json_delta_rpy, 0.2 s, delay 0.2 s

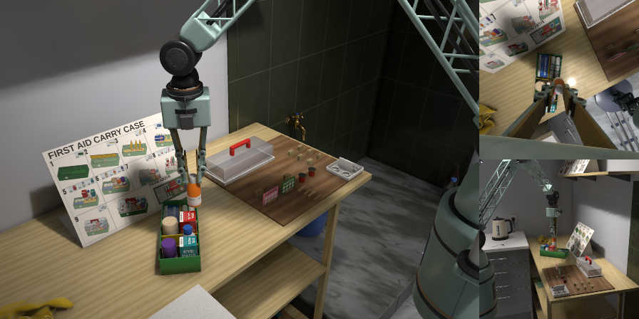R 650 470 227, 0 -2 -100, -61 -79 1, 23. Camera -123 1015 847, 62 -58 -52, -69 -73 0

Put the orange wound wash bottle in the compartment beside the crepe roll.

{"arm": {"position": {"x": -7.0, "y": 34.2, "z": 1.2}, "rotation": {"roll": -0.4, "pitch": -0.1, "yaw": 0.2}, "grip": 0.08}}
